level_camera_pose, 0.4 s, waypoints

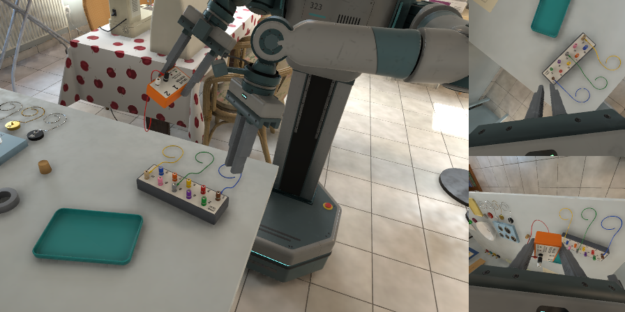R -111 371 718, -51 82 -25, 81 37 -46, 59. L 41 440 509, -17 97 -18, -46 8 89, 16. Camera 588, 6 63 77, 100 -9 0
R472593429449582475581537454059 L510610377483597482454508589016

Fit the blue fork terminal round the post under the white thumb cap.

R473593430449582475581537455049 L506616382487597477416502554016
